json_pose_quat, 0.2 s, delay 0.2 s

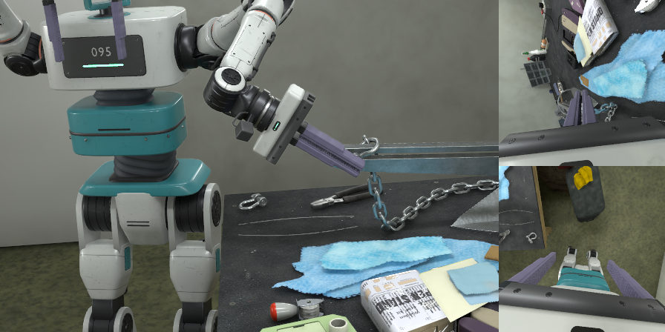R 303 40 354, 0 0 -100, 0 -100 0, 128. L 549 598 192, -1 84 -55, -5 -55 -83, 4. Camera 1726 664 626, -92 -20 -34, -18 98 -7
{"right": {"position": [0.303, 0.040, 0.354], "rotation": [0.000, -1.000, 0.000, 0.000], "gripper": 0.128}, "left": {"position": [0.549, 0.598, 0.192], "rotation": [0.475, -0.880, 0.020, 0.018], "gripper": 0.004}}

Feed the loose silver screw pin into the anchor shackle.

{"right": {"position": [0.302, 0.040, 0.354]}, "left": {"position": [0.548, 0.597, 0.192], "gripper": 0.042}}
